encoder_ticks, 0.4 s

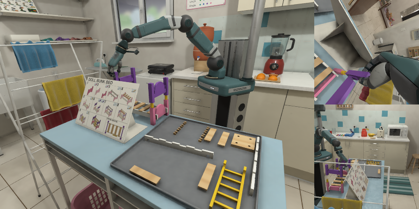R joints 6 37 67 43 -45, 737 -87 276, 2 -43 -90, 85 48 -21, 15, tips 16 32 124, 21 62 125, 5 62 126. Torso joints 637. Base. Camera 850 930 462, -32 -87 -37, -93 36 -4
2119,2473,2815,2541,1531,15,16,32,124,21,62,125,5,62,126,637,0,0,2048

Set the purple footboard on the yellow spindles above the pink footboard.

2124,2485,2818,2523,1526,0,17,54,116,20,50,121,4,54,123,637,0,0,2048
